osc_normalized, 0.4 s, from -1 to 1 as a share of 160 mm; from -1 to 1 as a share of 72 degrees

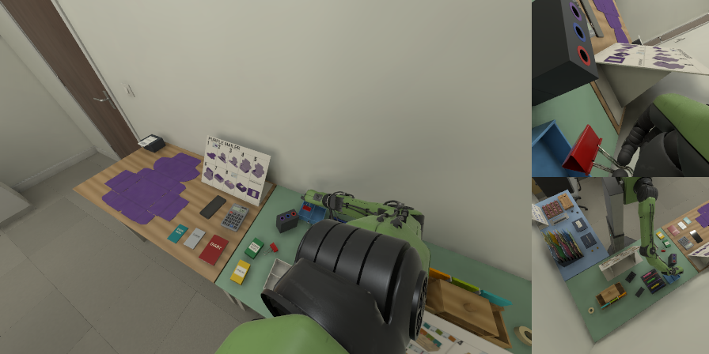R 301 -628 90, 32 -42 -85, 93 32 19, 0, tips 17 35 106, 19 55 107, 6 44 67, -10 41 60. Base. Head -49 46. Camera 103 -61 843, 46 -52 -72, -75 -66 0

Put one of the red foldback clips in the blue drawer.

[0.007, -0.011, -0.115, -0.029, -0.007, -0.027, 1.00, 0.000, 0.000, 0.000, 0.000, 0.000, 0.000, 0.000, 0.000, 0.000, 0.000, 0.000, 0.000, 0.000, 0.000, 0.000, 0.000, 0.000]
